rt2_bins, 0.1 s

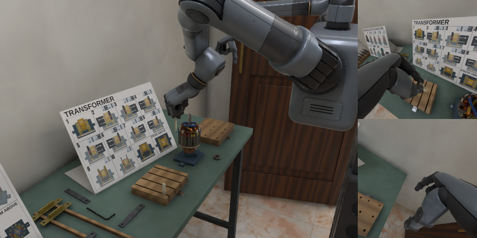R 499 -389 317, 0 0 -100, 99 -15 0, 50, tips 16 1 124, 28 91 126, 6 44 75, -13 40 66. L 486 122 248, 14 -22 -97, -72 -69 5, 0, tips 16 -38 123, 24 -52 125, 6 -45 63, -14 -43 56. Base. Camera 16 1016 704, 41 -81 -42, -89 -46 0

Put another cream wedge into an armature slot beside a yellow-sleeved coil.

0 128 128 128 128 128 128 122 128 128 128 128 128 128 128 128 128 128 128 128 127 116 128 129 128 99 255 128 128 128 128 128 128 128 128 128 128 128 128 128 128 128
